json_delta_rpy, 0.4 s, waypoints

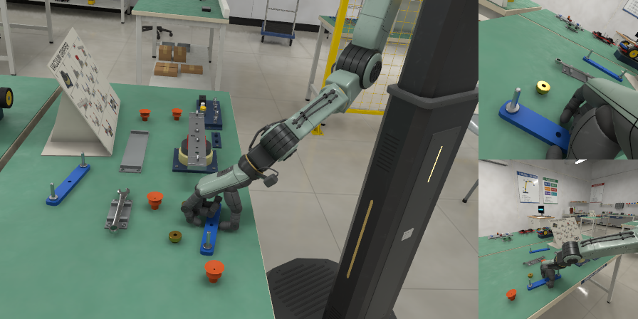R 12 549 799, -12 14 -98, 62 78 4, 25, tips 22 26 129, 22 87 130, 8 52 89, -13 48 79. Base. Camera -645 1004 1432, 69 -54 -48, -56 -82 11

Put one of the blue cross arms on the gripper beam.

{"arm": {"position": {"x": 0.1, "y": -0.6, "z": -2.6}, "rotation": {"roll": 0.1, "pitch": 0.1, "yaw": 0.0}, "grip": 0.17, "thumb": {"thumb_x": 0.0, "thumb_y": 3.7, "thumb_z": 0.5}, "index": {"index_x": 0.5, "index_y": -4.5, "index_z": 0.0}, "middle": {"middle_x": 0.0, "middle_y": 0.1, "middle_z": -0.3}, "ring": {"ring_x": 0.0, "ring_y": -0.2, "ring_z": -0.3}}}
